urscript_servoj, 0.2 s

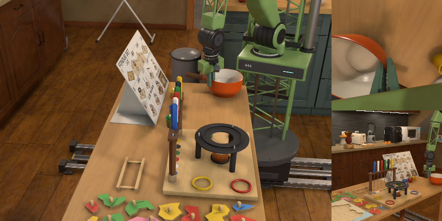R joints 19 32 142 7 9 -78, 524 -157 44, -4 4 -100, 78 -62 -6, 5. Torso joints 561. Base. Camera 2196 350 885, -80 -35 -49, -40 92 0
servoj([0.3366, 0.5658, 2.4716, 0.1278, 0.1592, -1.3641])
rq_move(243)
set_torso([0.561])
set_base([0.000, 0.000, 0.0000])

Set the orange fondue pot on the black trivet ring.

rq_move(255)
set_base([0.000, 0.000, 0.0001])
